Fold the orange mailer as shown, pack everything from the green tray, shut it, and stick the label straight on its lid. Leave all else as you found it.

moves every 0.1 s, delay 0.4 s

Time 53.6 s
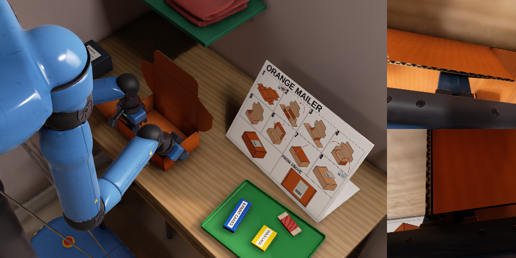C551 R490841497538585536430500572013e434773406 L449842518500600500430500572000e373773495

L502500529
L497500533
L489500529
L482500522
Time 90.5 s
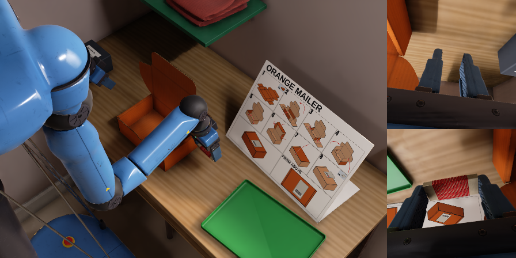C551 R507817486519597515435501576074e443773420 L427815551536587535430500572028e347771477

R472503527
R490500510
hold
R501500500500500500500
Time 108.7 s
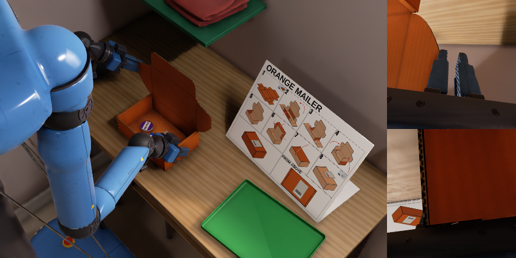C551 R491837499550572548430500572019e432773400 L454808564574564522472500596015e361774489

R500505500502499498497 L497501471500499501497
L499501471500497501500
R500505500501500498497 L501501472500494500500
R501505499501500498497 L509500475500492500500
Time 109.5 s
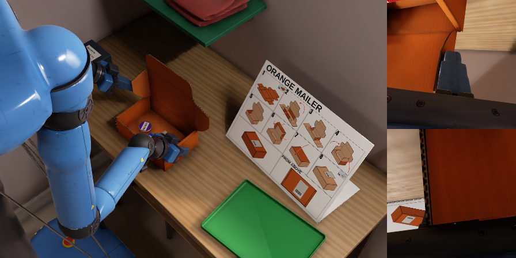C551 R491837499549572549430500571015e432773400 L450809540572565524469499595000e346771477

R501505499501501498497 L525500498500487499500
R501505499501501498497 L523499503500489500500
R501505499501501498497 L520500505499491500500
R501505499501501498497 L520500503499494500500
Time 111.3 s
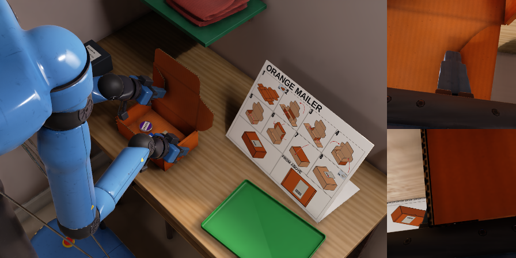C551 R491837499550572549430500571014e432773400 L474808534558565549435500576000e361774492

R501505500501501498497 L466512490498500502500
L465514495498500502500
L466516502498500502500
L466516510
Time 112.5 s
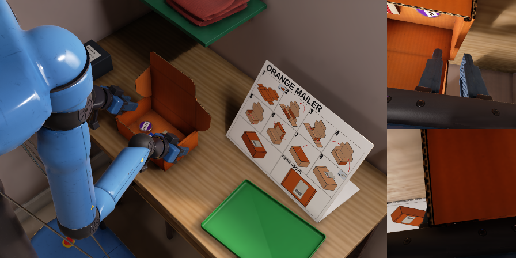C551 R491837499549572549430500571014e432773400 L448822535551570549430500572028e342771486

R501505499501501498497 L500509500
R501505499501501499497 L499508500
R502505499501501499497 L499507501
hold
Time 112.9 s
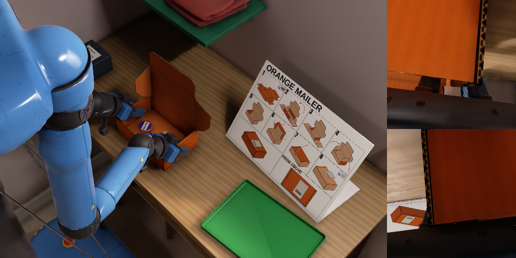C551 R491837499549572549429500571014e432773400 L452836539551570550430500572028e349773487

R501505500501501498514 L499506501501499500497
R501503499
R501502499 L499506502502499499497
R501499499 L499506502502499498497
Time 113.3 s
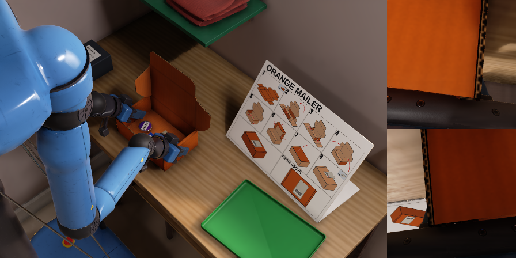C551 R491837499549572549430500571014e432773400 L452837539551571548431501572028e350773488

R501496499
R501486500 L499506502502499499497
R500475500 L499506502502499499497
R495473495
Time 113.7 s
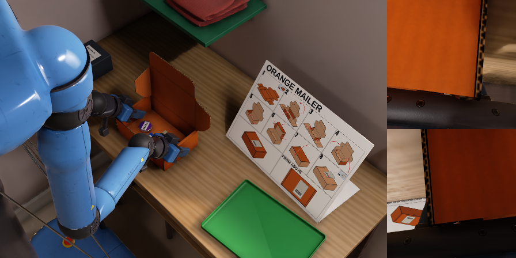C551 R491837499549572549430500571028e432773400 L452837539550572548431500572025e350773488

R490476490 L500506501502500499497
R489477489
R489479489 L500506501502500498497
R494488493
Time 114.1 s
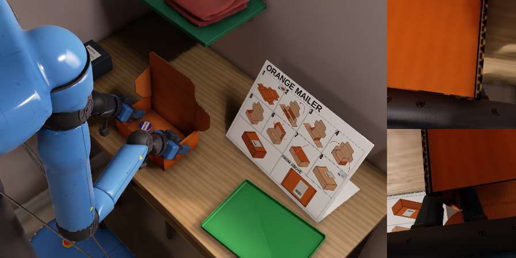C551 R491831499551571549430500571028e431772398 L452837539550572548430501572022e350773488

L499506501502500499497
R501501501
L499506502502500498497
R500500501
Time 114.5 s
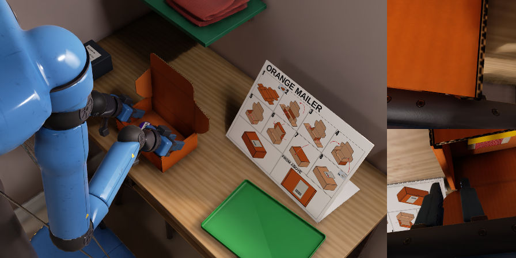C551 R486820494551571549430500572028e429770390 L452837539550572548430500572017e350773488

L500506501502500499497
L500506501502500499497
L500506501502499498497
L500506501502499498497
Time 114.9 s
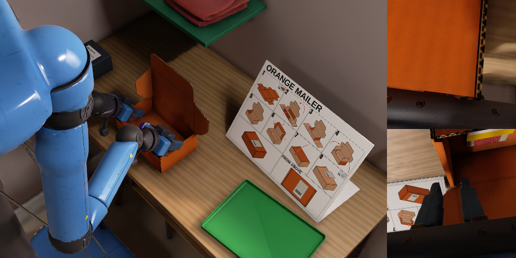C551 R485819493551571549430500572028e429770390 L452837539550572548430501572015e350773488

L500506501502499499497
L499506502502499499497
L500506502502499499497
L500506501502499499497
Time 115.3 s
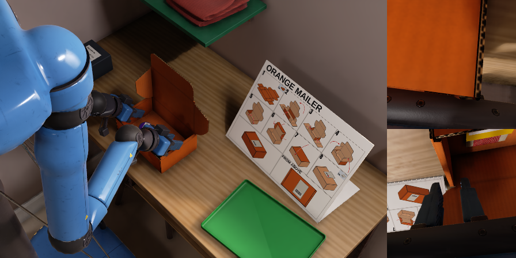C551 R485819493551571549430500572028e429770390 L452837539550572548431501572014e350773488

L500506501502499498497
L500506501502499498497
hold
R502501501
L499506502502499499497
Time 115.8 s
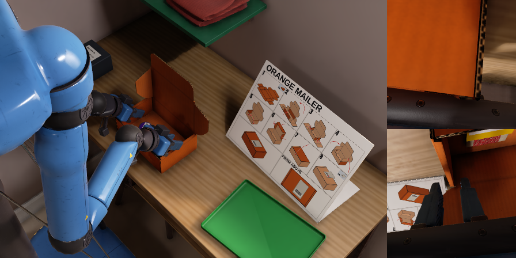C551 R485819493551571549430500572028e429770390 L452837539550572548431501572014e350773488

L499506502502499499497
R500501500
L500506501502499499497
R510497497499499501497 L500506501502499499497
R526491491498498502500 L500506501502499499497
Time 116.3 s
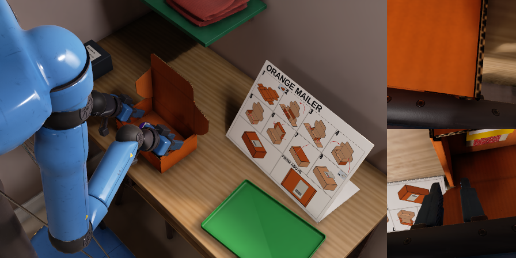C551 R486819494551571549430500572028e429770390 L452837539550572547431501572014e350773488

R538487488498496502500 L500506502502499499497
R541485488499495501500 L500506502502499499497
R540485496502494498497 L500506502502499499497
R539486506505492495500 L500506501502499499497
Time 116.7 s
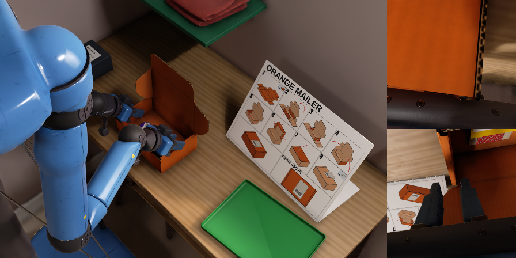C551 R488818492549572549429500571028e428770390 L452837539550572548431501572014e350773488

R535488513506490494497 L500506501502499499497
R527492515505487495500 L500506501502499499497
R520496515503486498497 L499506502502499499497
R515498516501485499500 L500506502502499499497
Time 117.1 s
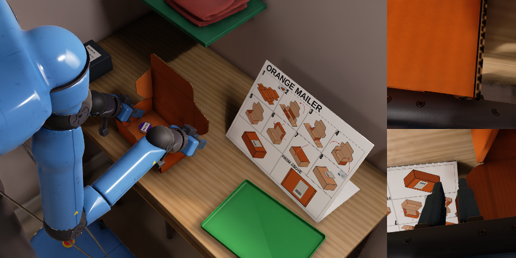C551 R506812489545571554423500564022e424772398 L452837539550572548431501572014e350773488

R507499516500484499497 L500506501502499499497
R495501514500483500500 L500506501502499498497
R487501508500486500497 L500506501502499498497
R482501499 L500506501502499499497
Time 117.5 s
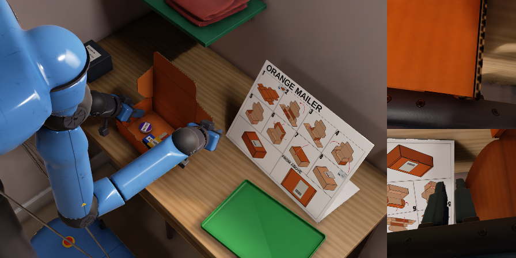C551 R517809496537564567412500548016e430773408 L452837539550572548431500572014e350773488

R477502493499498501497 L500506501502500499497
R474502492
R472502493 L501505501502500498497
R470502497500500500500 L501505501502500498497
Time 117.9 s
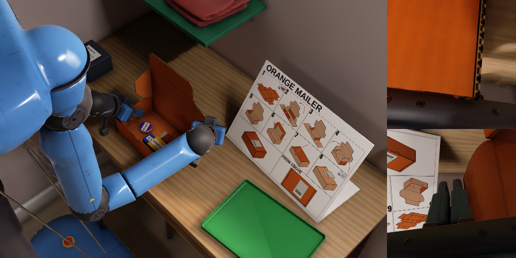C551 R515808500522564574404501528008e436774412 L452837539550572548430501572014e350773488

R470502500500502500500 L501505501503500499497
R471501501500505500500 L500505501503500499497
R474500506500507500500 L500505501502499498497
R478500513500509501500 L500506502502498498497
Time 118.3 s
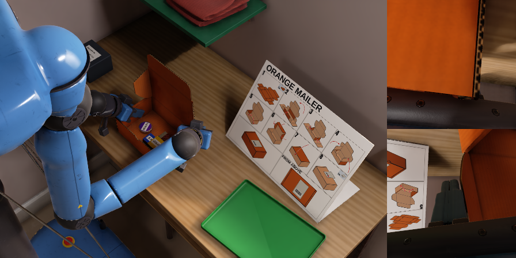C551 R503808496521564574404500527000e428773407 L452837539550572548430501572014e350773487

R482500520500511501500 L500506502
R487500525500513500500 L500506502502498499500
R492500527500513500500
R497501526500513500500
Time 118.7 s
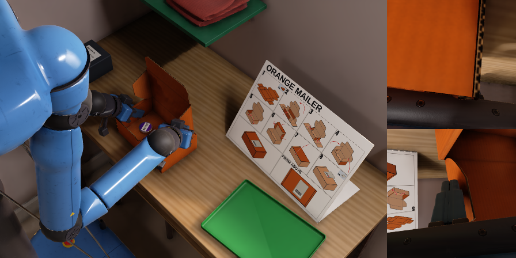C551 R491809498527564572406501535000e422771397 L452837539551572547431501573014e350773487

R502500525501512500500
R506499522501510500500
R506500520500508500500
R503500521500505500500 L500505502502499498497
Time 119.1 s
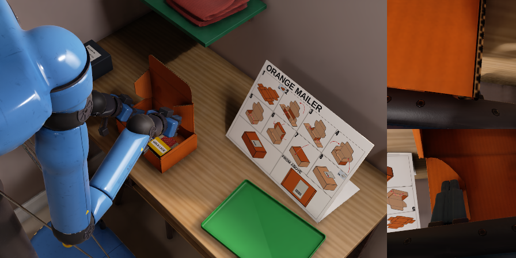C551 R486809508541565565415501553000e429772396 L452837539550572547431500572014e350773488

R500500517
R500500509
hold
R501501501 L500506501502500498497
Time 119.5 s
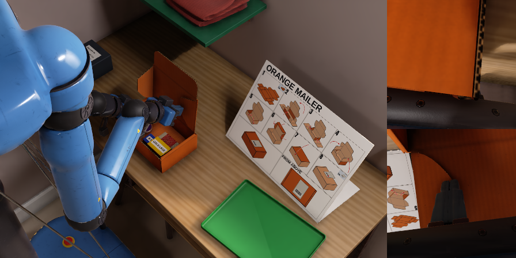C551 R488809517550564559424501564000e435773405 L452837539550572548431500572014e350773488

L500506501502500498497
hold
L500506501502500498497
L500506501502500498497
hold
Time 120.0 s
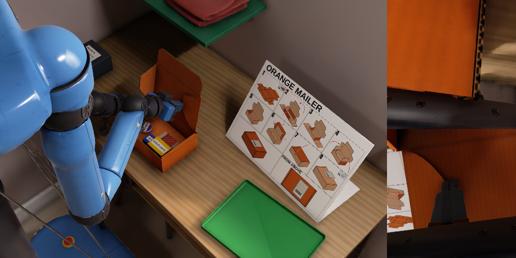C551 R487808520550564558424500565000e436774410 L452837539550572548430500572014e350773488

hold
R495501505499503501535 L500504501502500498514
R488501508498505502500 L500502501
R485500510498506502500 L500500501
R484500507498505502500 L500496501
R483497492498503502500 L500485501
R482495474498501502500 L499475500
R482495466498500503500 L494473494
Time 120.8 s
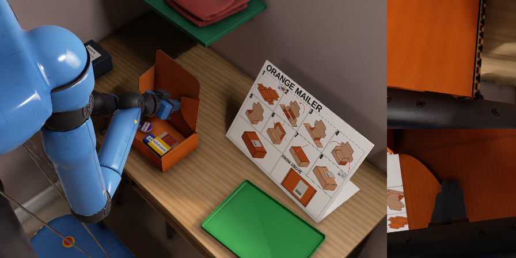C551 R485809522552565555427500568000e437774412 L452837539550572548430500572014e350773488

R483495468498500503500 L489475489
R490497482 L488476488
R497500495 L489479489
L493488494
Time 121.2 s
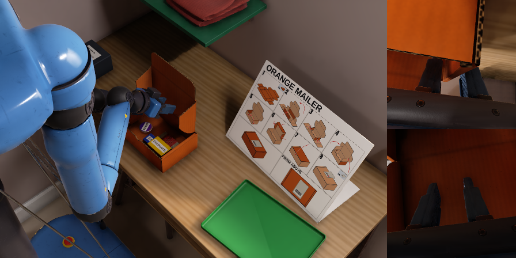C551 R478808518553568551430501572035e437774409 L452831539551571549430501572028e348772487

hold
L500500500
hold
hold
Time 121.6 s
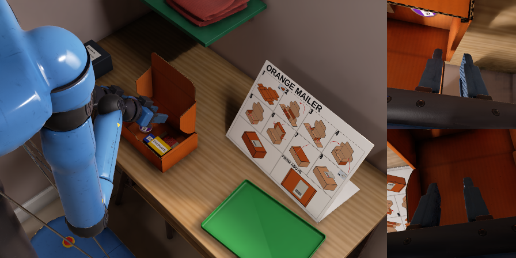C551 R473806509551571549430500572035e436773401 L447821534551571549430500572028e340771486

R499499500
hold
L500501500
hold
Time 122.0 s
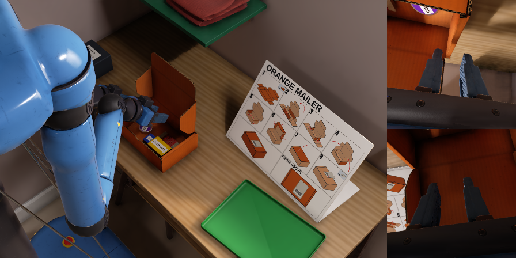C551 R473806510551571549430500572035e436773402 L446820534551571549430500572028e339770486

L500500499
hold
hold
R504486506494494491518 L495498502500510503472
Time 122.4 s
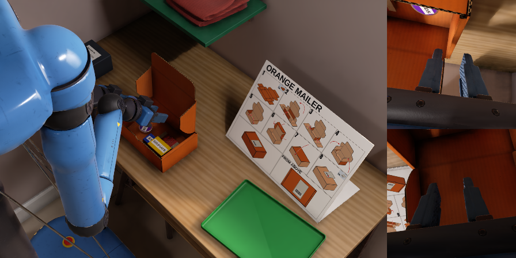C551 R473806510551571549430500572035e436773402 L446820533551571549430500572028e339770486

R508471512489487482500 L491496504499520505500
R509465513487486479500 L492496508499522504500
R509465512488487480500 L496500513499521502500
R509464512489487481500 L499502517500521501500
R509462513488487480500 L502505521500523501500
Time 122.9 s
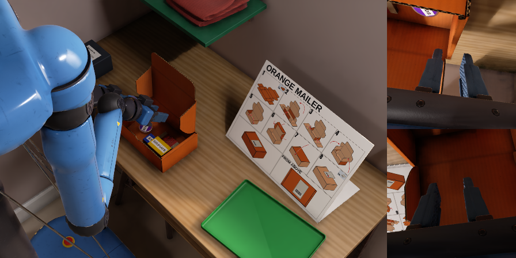C551 R474804511553569549428506569035e437773403 L446820533552572546435499576028e338770485

R509459514487486479500 L504507524499525501500
R510457516486484477500 L508509527499526500500
R510458518485483475500 L512511529499528499500
R510463518484483474500 L516512528499529499500
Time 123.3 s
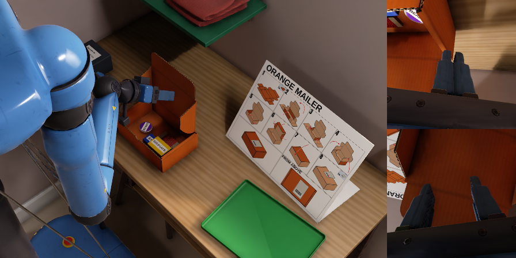C551 R477788516563560549423541548053e437774410 L443819539561575526463498593000e343770477

R510471518484483474500 L520512525500529498500
R510483518485482474500 L527512518499529497500
R509496518485482474500 L533511510499528497500
R506502513488487480500 L528507504500522498500
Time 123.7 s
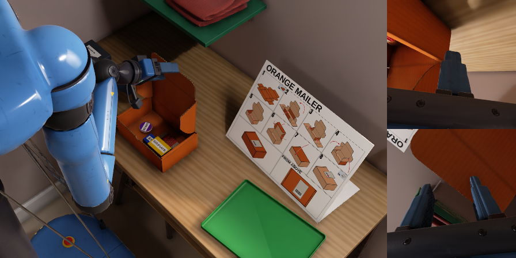C551 R482769523569548554435574519053e438774419 L446823550567574499502500600000e360774487

R503502505494494490500 L513503500
R500500500499498498500 L502500499500502500500
hold
hold
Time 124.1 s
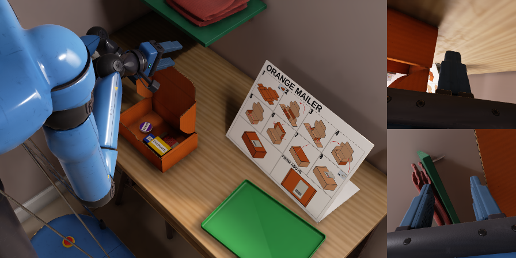C551 R486762532570533563469594485053e438774421 L458829559563571469544500590000e377770512

R500508499 L505504492500507500500
R501515498 L513508484500514500500
R496512493 L516509481500517501500
R489505488 L514508481500517501500
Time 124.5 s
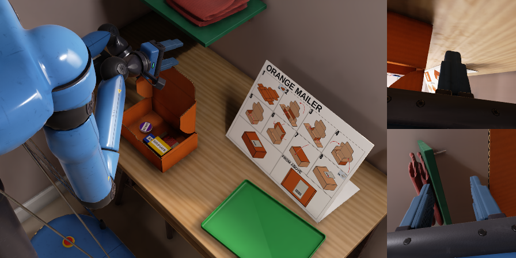C551 R487762533569531566478595479053e438774421 L461829559560571463553500585000e382768518

R482507482 L511506482500514500500
R478511478 L509505484500512500500
R481514481 L509505485500512500500
R487516487 L508505486500510500500
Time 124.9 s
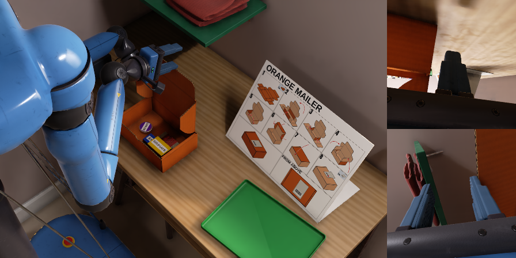C551 R486765532569530566478595479052e438774418 L466832554553571453566500575000e387765522

R492518491 L504504491500506500500
R493521492 L500503497
R492525491 L499501499
R491524490499500501500
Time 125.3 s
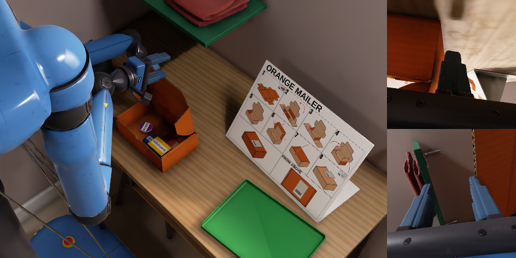C551 R477767523569529566479596480051e437774409 L470835546542570443580500560000e396760527

R493522492496500504500
R495520494492500509500
R498519496489500512500
R499520497487500513500
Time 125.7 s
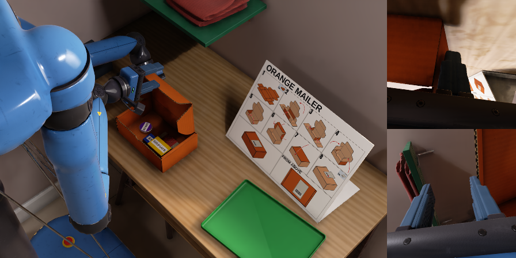C551 R472774519569530566478595479053e438773403 L471836543539570441583500555000e397760526

R498521497487500513500
R497521497487500513500
R496521496487501514500
R496522496487501514500 L500500500
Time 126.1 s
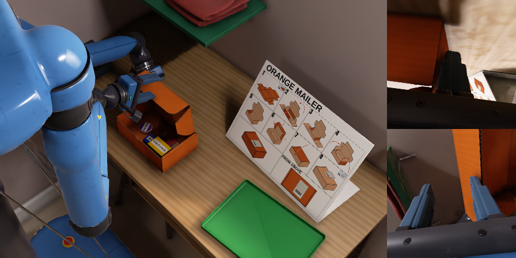C551 R470782516565544562468590470053e438773402 L471836543539570441583500555000e397760526

R496523496487500513500
R496523496488500513500
R496523496488500514500
R497522497488500513500
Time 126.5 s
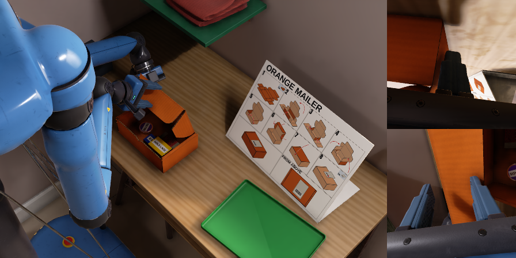C551 R469790515555565553453576455053e437774408 L471836543539570441583500555000e397760526

R497521497488500512500
R496521496490500511500
R495520496496500505500
R495520495502500498500
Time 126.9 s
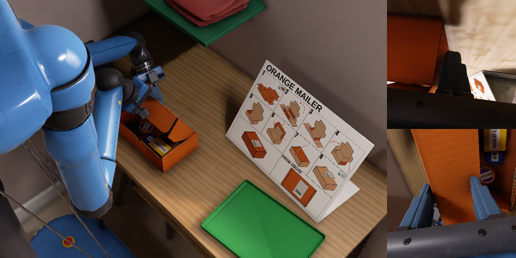C551 R466801513538585536438552441054e438774415 L471836543539570441583500555000e397760526

R495519495506500493500
R496518496508500491500
R496518496509500490500
R497518497509500490500
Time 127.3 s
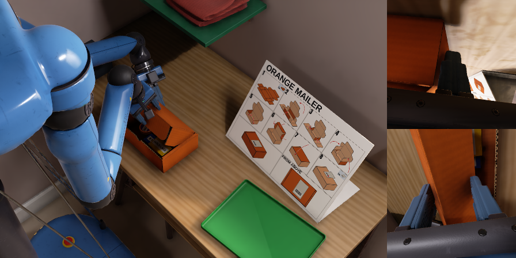C551 R464810511525594524432535435054e438774420 L471836543539570441583500555000e397760526

R498511498506500494500
hold
hold
R495500496495500505526
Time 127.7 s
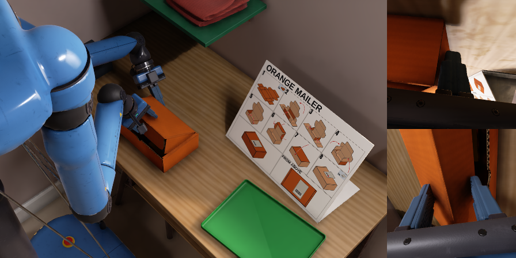C551 R462817509536587534437550440054e437774410 L471836543539570441583500555000e397760527

R491500492490500511500
R490502491491500511500
R492506493493500508500
R494511494494500505500
